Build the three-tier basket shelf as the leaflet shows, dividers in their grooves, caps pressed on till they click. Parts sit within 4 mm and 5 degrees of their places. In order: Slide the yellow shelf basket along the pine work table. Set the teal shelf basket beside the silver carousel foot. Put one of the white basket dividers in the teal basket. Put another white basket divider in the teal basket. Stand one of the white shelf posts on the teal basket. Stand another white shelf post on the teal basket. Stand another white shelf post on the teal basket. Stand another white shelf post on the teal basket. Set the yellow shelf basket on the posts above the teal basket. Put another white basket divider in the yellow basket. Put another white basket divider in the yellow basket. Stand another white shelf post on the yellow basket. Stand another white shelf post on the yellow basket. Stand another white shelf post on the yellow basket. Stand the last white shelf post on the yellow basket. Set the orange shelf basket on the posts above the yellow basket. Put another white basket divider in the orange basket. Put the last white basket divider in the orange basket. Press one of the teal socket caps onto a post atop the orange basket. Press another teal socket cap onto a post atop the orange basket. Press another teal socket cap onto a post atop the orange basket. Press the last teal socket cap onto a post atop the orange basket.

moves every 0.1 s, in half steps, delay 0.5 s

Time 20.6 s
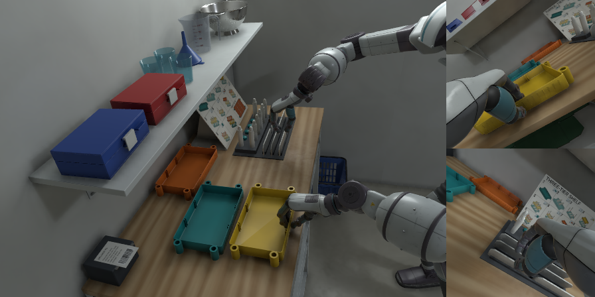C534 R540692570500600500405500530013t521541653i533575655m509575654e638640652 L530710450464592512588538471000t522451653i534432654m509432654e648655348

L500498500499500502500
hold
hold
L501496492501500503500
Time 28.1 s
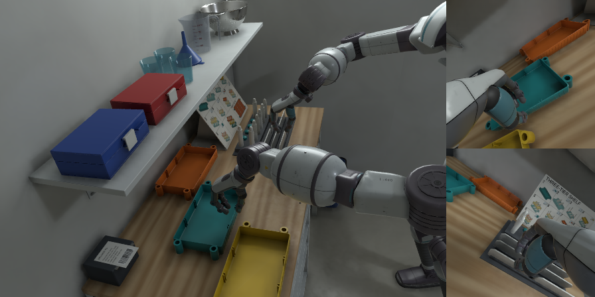C534 R540692570500600500405500530013t521541653i533575655m509575654e638640652 L482698460507600498595493471020t521462653i533422655m509422654e594632383

L500532500t500496500i500505500m500505500e501508504
L501528498i500505500
L500514500t500496500i500506500m500505500
Lt500497500i500506500m500505500
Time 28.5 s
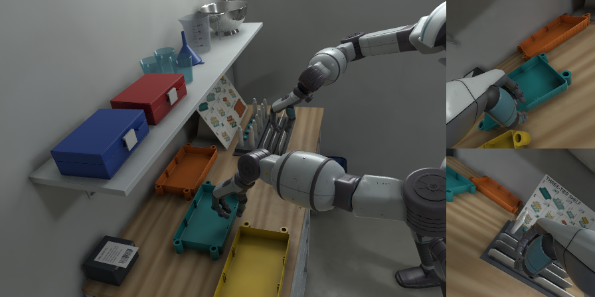C534 R540692570500600500405500530013t521541653i533575655m509575654e638640652 L482706462507600498595493471020t521462653i533422655m509422654e594636385

L500500500t500497500i500506500m500505500
Lt500497500i500506500m500505500
Lt500497500i500501499m500505500
Lt500497500i500500499m500504500
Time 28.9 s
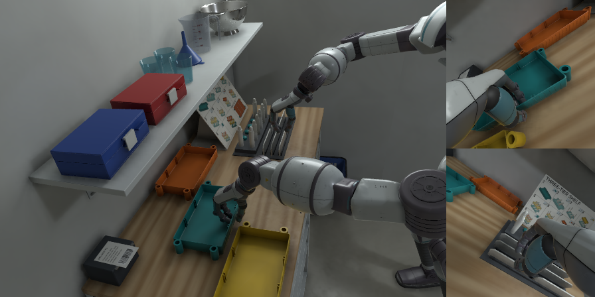C534 R540692570500600500405500530013t521541653i533575655m509575654e638640652 L482712462507600498595493471011t521458653i534427655m509427654e594638386

Lt500501500i500501499m500500499
Lt500495498i499505499m500503498
L501496498502500505500t501488496i498508498m500506497
L503490499504500512500t502483494i498509497m499508496
